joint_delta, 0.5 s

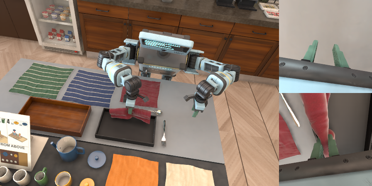R joints 155 24 -99 73 -73 94 -43, 645 -153 91, 7 0 -100, 100 1 7, 14. L joints 161 37 -103 85 113 -98 -43, 591 229 107, -1 1 -100, -100 0 1, 40. Torso joints 161. Base. Camera 1354 -84 1010, -69 -3 -73, -13 99 9

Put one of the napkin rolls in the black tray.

R474496489474478471476494 L499500500500500501500500 B500500500
